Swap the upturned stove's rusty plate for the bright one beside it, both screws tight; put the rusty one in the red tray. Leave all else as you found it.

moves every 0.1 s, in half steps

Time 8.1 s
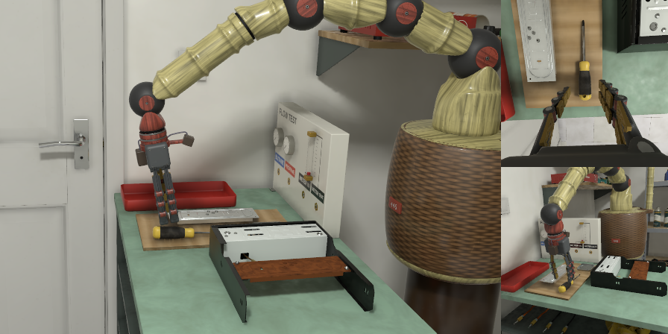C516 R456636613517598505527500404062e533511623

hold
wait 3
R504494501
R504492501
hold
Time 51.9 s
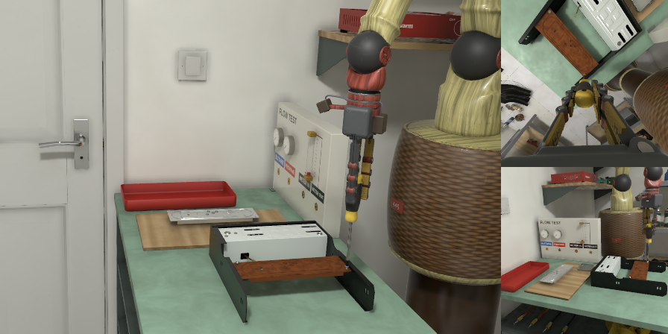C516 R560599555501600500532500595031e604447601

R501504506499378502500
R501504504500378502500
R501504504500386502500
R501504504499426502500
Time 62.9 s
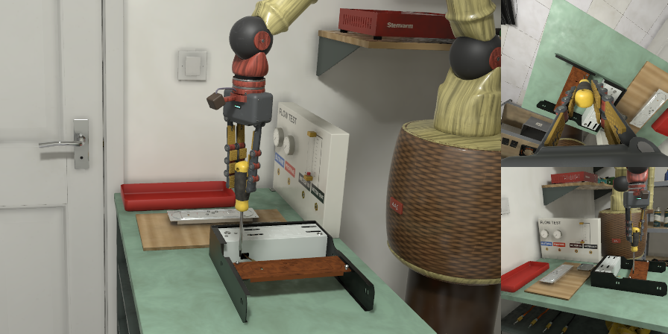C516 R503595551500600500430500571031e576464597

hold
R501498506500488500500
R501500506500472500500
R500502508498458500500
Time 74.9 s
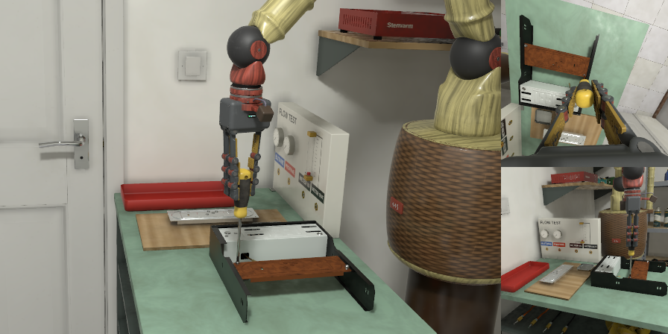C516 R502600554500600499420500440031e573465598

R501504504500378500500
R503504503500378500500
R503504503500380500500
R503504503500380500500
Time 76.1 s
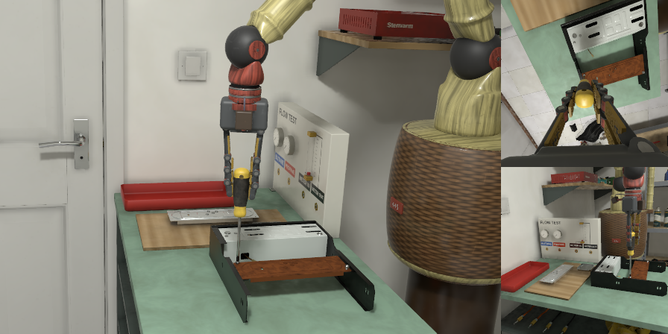C516 R502600554501600501599499512031e572465597

R503504503500378502500
R503504503499378502500
R503504505498380500500
R503504505498380500500
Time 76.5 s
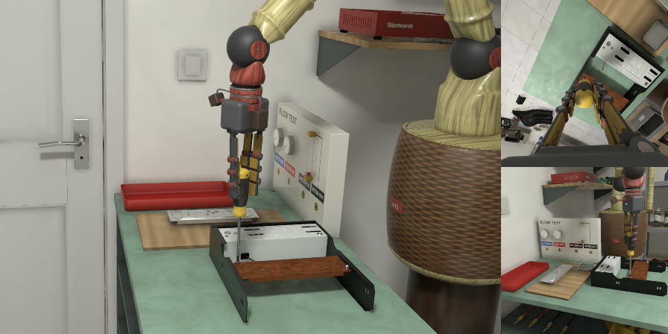C516 R502600554500600500554500584031e573465597

R503504503500378502500
R503504503500378502500
R503504503499386502500
R503504505498428500500
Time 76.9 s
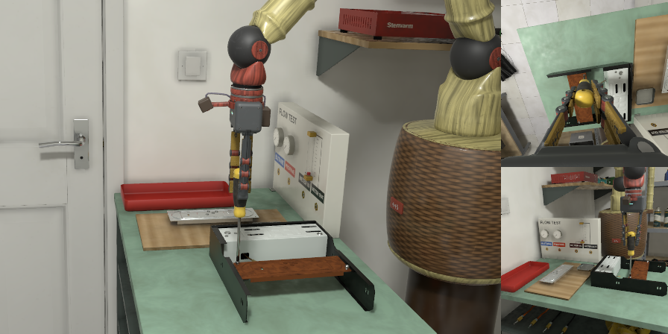C516 R502599554499600500476500597031e573465597

R503504503498472500500
R503504503
hold
R503502503
R503494503
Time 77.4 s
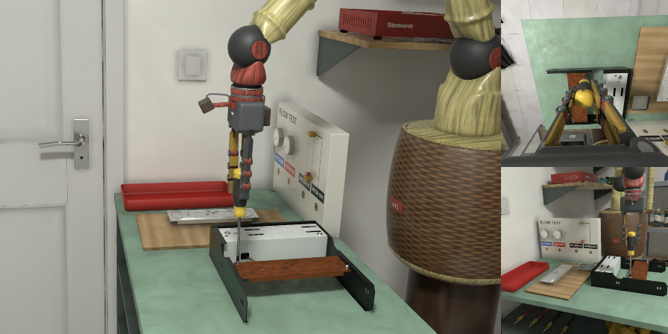C516 R502599554500600500471500596031e573464597

R503484503500506500500
R503482503500548500500
R503486503500592500500
R503494503500614500500
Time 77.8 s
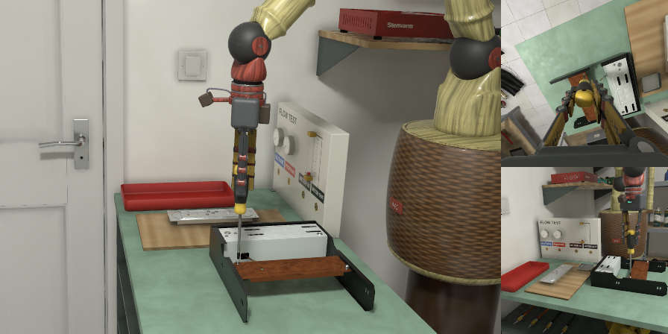C516 R502598554500600500504500600031e574463598

R500496502500618502500
R500498502500620502500
R500498502500620500500
R500496502500620500500
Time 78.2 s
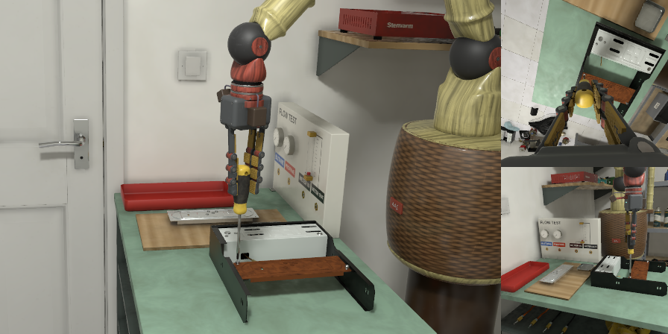C516 R502598554500600501585500552031e574464597

R501494504500620500500
R503496503500618500500
R503496503500618500500
R501496504500620500500
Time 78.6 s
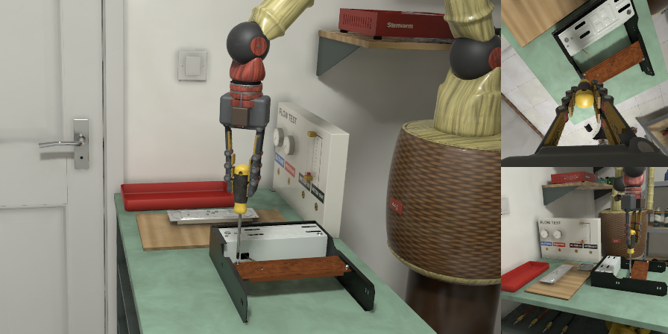C516 R502598554500600501595500468031e574464597

R501496504500620500500
R503496503500620500500
R503496503500620500500
R503496503500620500500
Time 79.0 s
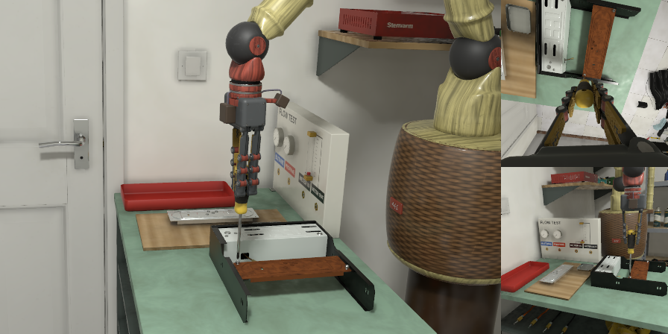C516 R502598554501600500536500407031e573464598

R501496504500618500500
R501496504500618500500
R503496503500620500500
R503496503500620500500
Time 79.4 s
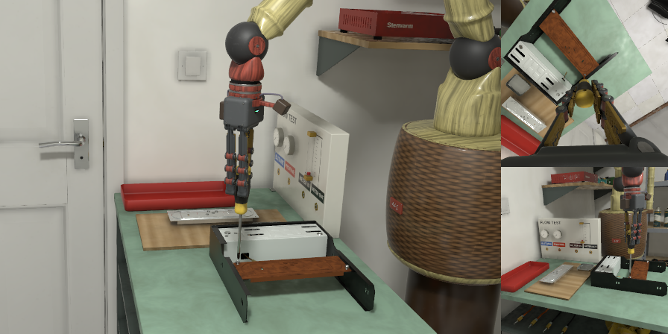C516 R502598555501600499452500412031e573464598

R502496501500620502500
R502496501500620502500
R503498503500610500500
R501506504498570500500
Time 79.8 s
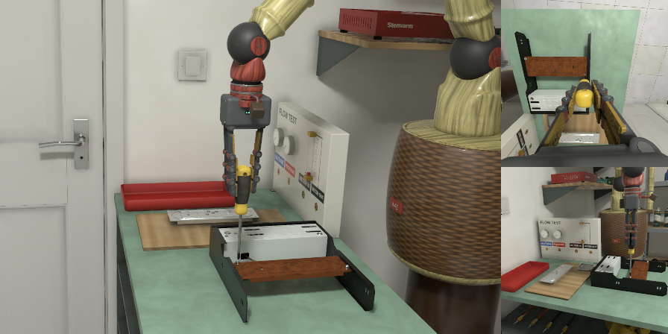C516 R502598555500600499403500474031e574463598

R501514504498520500500
R502512501500456500500
R502506501500408500500
R502504501500384500500
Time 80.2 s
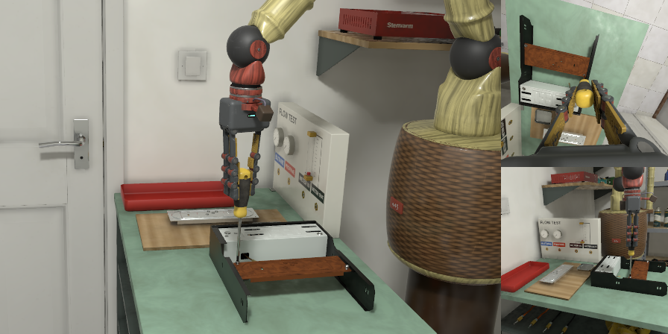C516 R502599554500600499420499440031e573464598

R503504503500380500500
R503504503500378500500
R503504503500378500500
R503504503500378500500
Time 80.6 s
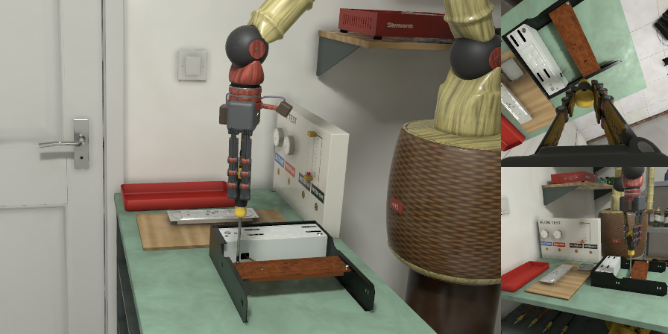C516 R502599554501600499484499401031e572465597

R503504503500378500500
R503504503500378500500
R503504503500380500500
R503504503500380502500
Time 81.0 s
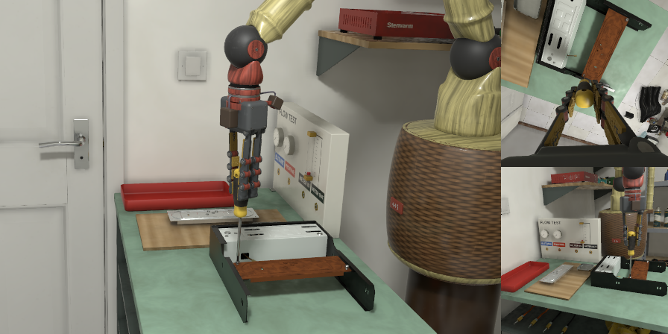C516 R502599554502600500573499432031e572465597

R503504505500378502500
R503504505500378502500
R503504505500378502500
R503504503500378502500
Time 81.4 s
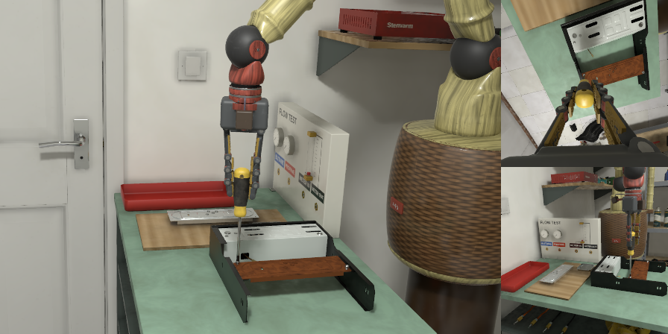C516 R502599554501600500599499513031e572465597

R503504503500378502500
R503504503500380502500
R503504505499380502500
R503504505499378502500
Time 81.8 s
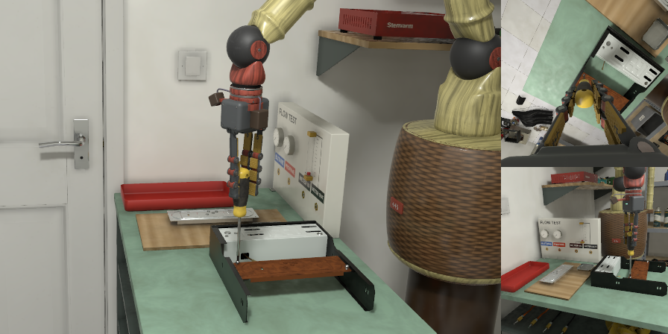C516 R502599554500600501563499577031e573465597

R503504503499378502500
R503504503500378500500
R503504503500386500500
R503504503498428500500
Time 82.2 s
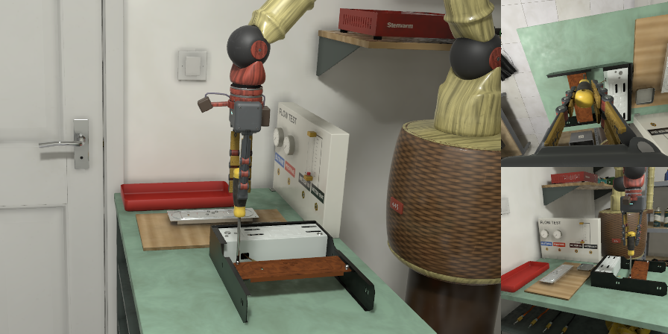C516 R502599554500600501483499599031e573465597

R503504505499472502500
Re505528503
Re502528501
Re500526500
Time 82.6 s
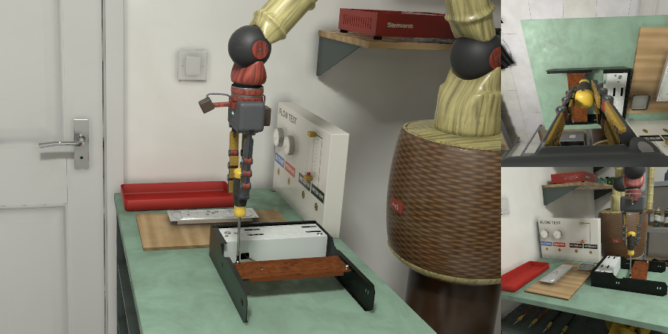C516 R502599554500600500471500596031e573465597

Re500524500
Re500524500
hold
R503494503
R503484503500506500500
R503482503500546500500
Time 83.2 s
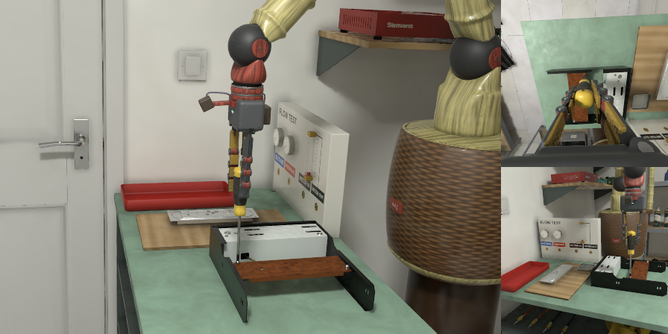C516 R502598554500600500476499597031e574464598

R503486503500592500500
R503494503500616502500
R500496502500620502500
R500496502500618500500
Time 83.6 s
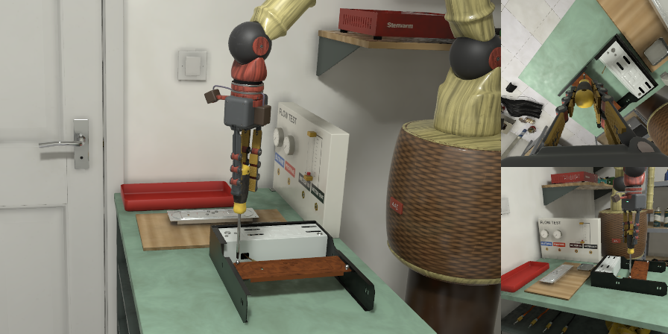C516 R502598554499600501555500583031e574464598

R500496502500618500500
R501496504500620500500
R503496503500620500500
R503496503500620500500
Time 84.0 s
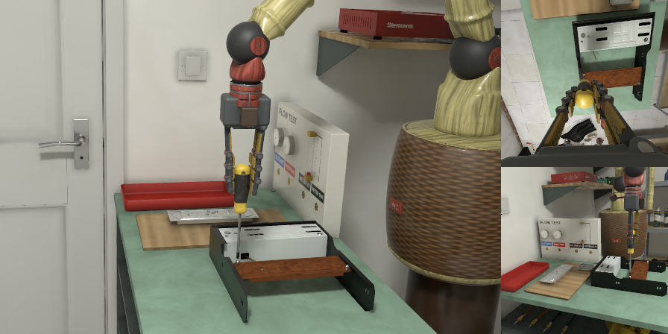C516 R502598554501600501599499511031e574464598

R500496502500620500500
R500496502500620500500
R501496504500618500500
R501496504500618502500
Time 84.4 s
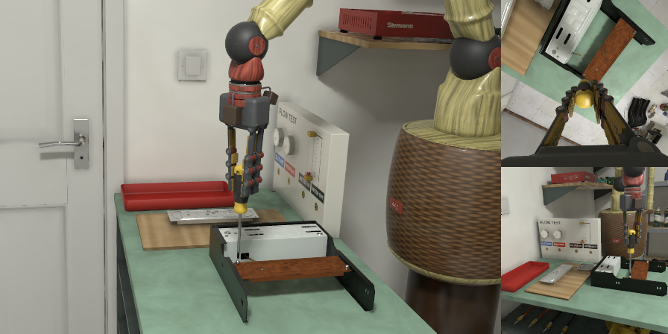C516 R502598554501600500573499431031e573464598

R501494504500620502500
R503494503500620500500
R503496503500620500500
R503498503500620500500
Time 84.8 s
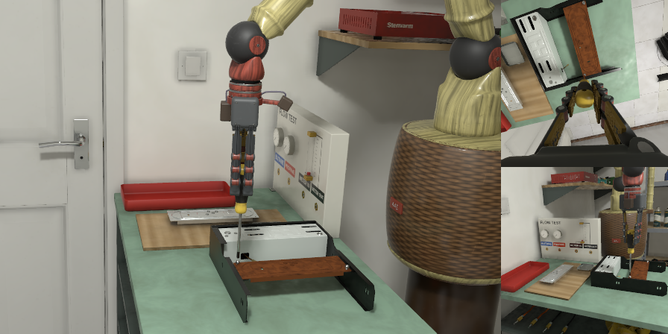C516 R502598555501600500494500400031e574464598

R503496503500618500500
R503496503498618500500
R503496503500620500500
R503496503500620500500
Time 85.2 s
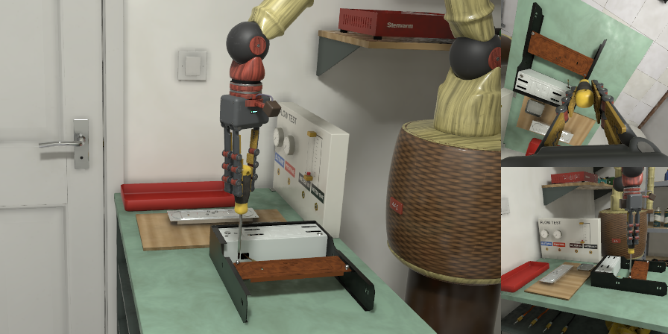C516 R502598555501600499419500441031e574464598

R500496502500612502500
R502506501500570502500
R502516501500518500500
R503512503500456500500
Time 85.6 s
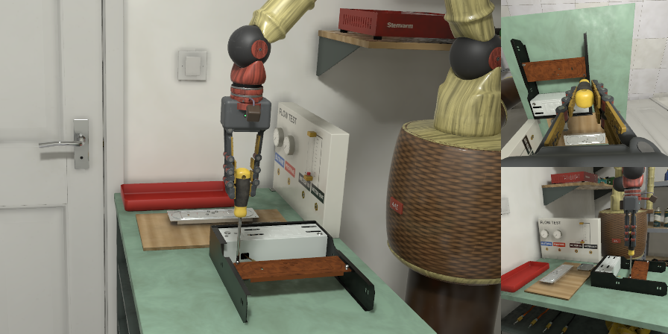C516 R502599554500600499404500473031e574464598

R501504504500408500500
R503504503500384500500
R501504504500380500500
R503504503500380500500
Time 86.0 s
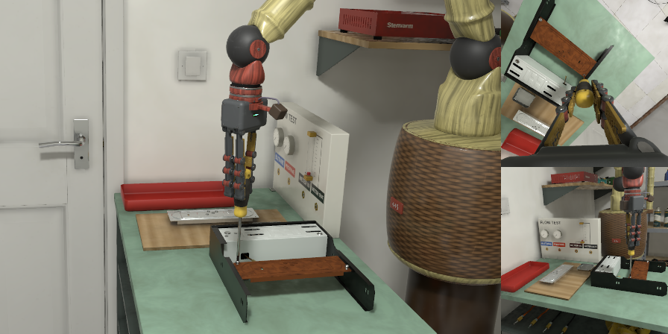C516 R502599554500600499453499412031e573465598

R503504503500378500500
R503504503500378500500
R503504503500378500500
R503504503500378500500
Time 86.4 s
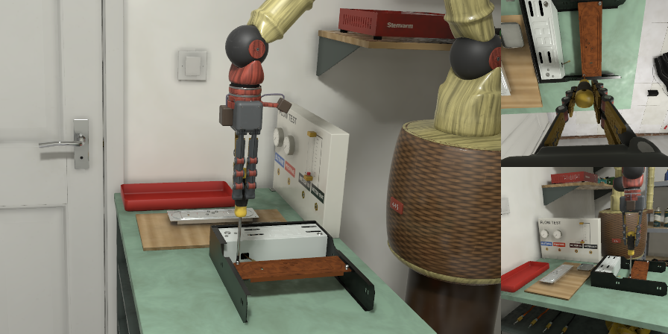C516 R502599554501600500527499404031e573465597

R503504503500378500500
R503504503500378500500
R503504503500378500500
R503504503500378500500
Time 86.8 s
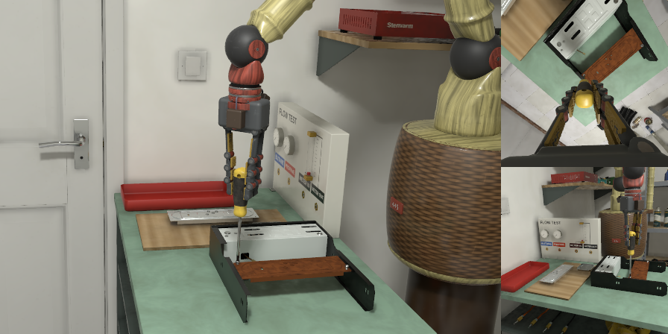C516 R502599554501600500591499459031e573465597

R503504503500380502500
R503504505500380502500
R503504505500378502500
R503504505500378500500
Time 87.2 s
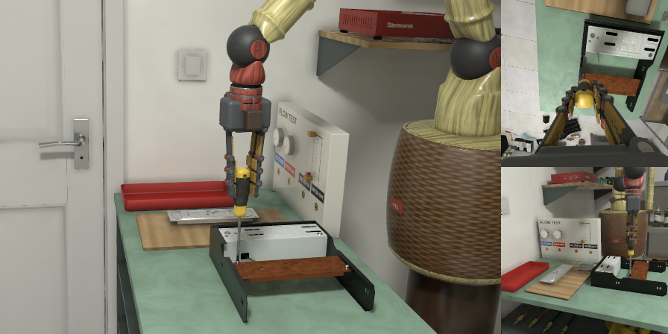C516 R502599554500600501585499553031e573465597

R503504503500378500500
R503504503500378502500
R503504503499378502500
R503504505498378500500
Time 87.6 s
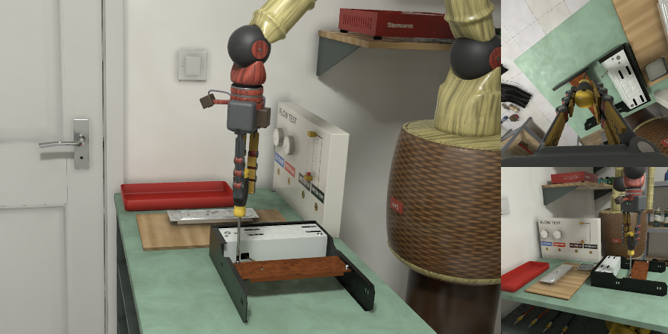C516 R502599554500600501514499599031e573465597

R503504505498386500500
R503504503500428500500
R503504503500472502500
hold
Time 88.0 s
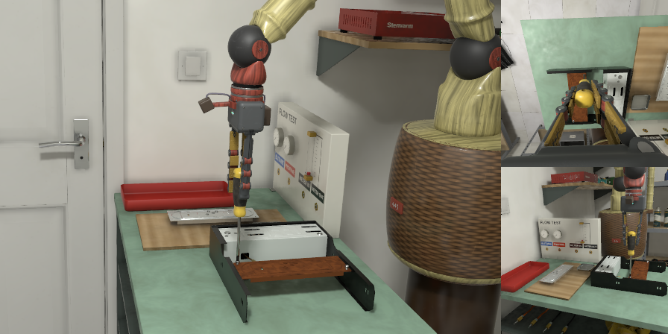C516 R502599554499600501472499596031e573464597

R503504505498498500500
hold
hold
R503494503
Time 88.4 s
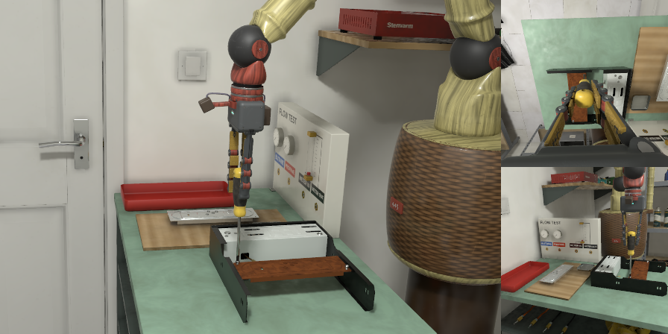C516 R502599554499600500471500596031e573464597

R503484503500508500500
R503482503500548500500
R503486503500592500500
R503494503500614502500
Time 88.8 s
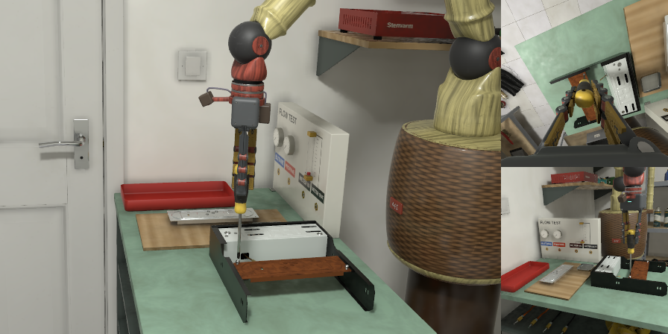C516 R502597555500600500515500599031e574463598

R500496502500618502500
R500496502500620500500
R500496502500620500500
R500496502500618500500
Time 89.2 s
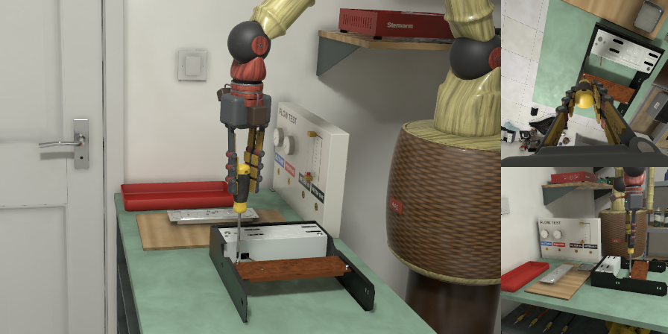C516 R502597554500600501585500552031e574463598

R501496504500618500500
R501496504500620500500
R503496503500620500500
R503496503500620500500
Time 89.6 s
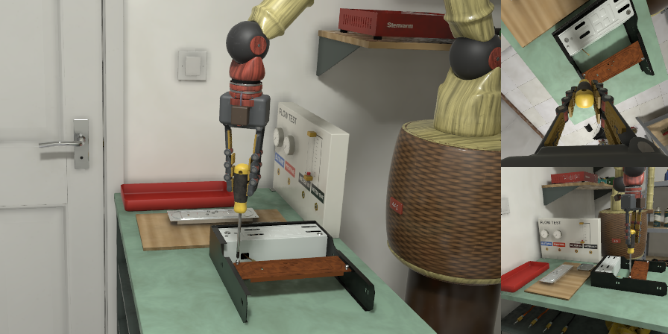C516 R502597554501600501595500468031e574464598

R501496504500620500500
R501496504500620500500
R503498503500618500500
R503496503500618500500
